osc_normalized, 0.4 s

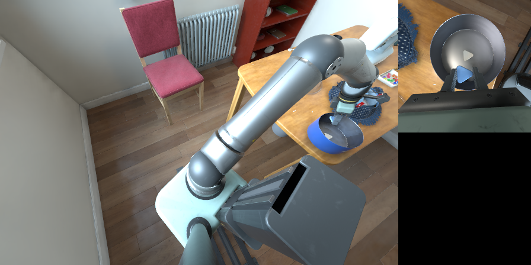R -227 -613 841, -35 -7 -94, -19 98 0, 35. Base. Camera -22 103 1396, 33 -35 -88, -72 -69 0

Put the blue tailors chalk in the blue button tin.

[-0.359, -0.056, -0.233, 0.005, 0.020, -0.016, 0.54, 0.000, 0.000, 0.000]
